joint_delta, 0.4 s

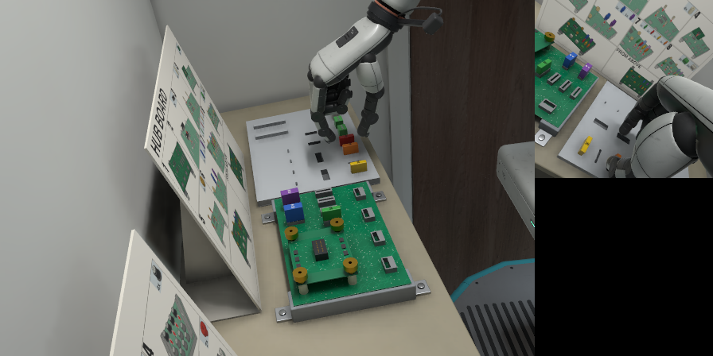R joints 13 -21 137 18 35 -48, 484 -24 65, 3 2 -100, 99 12 3, 21, tips 21 37 176, 22 97 178, 9 61 105, -14 57 94, -31 55 84. Torso joints 393. Camera 529 809 561, 11 -82 -57, -99 -2 -17

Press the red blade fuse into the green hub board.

R594521506583520333501t500500500i500500500m500500500r500500499l500500500
